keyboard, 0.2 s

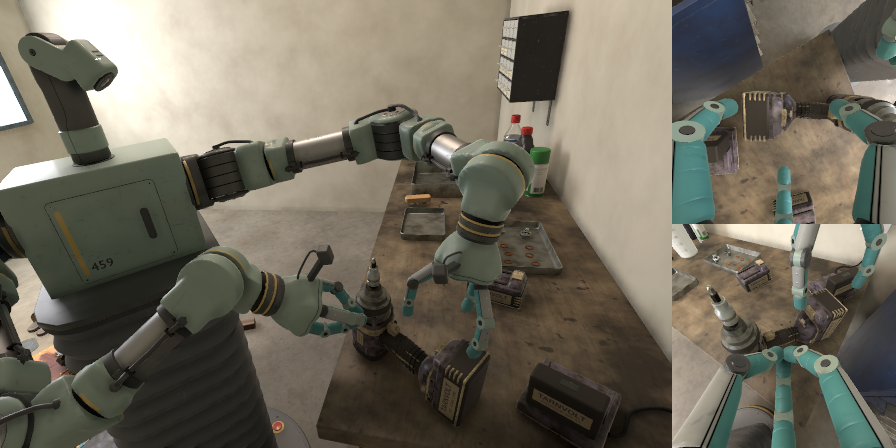R -11 407 455, 75 60 29, -4 47 -88, 0, tips 0 -8 147, 6 3 147, -6 3 147. L 138 414 441, -24 97 -7, -94 -22 25, 114, tips 0 64 147, 56 -32 147, -57 -33 146. Camera 596, -5 45 89, 99 11 0

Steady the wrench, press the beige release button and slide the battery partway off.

R> d28 f21 w9 L> d14 f7 s4 k2 j1
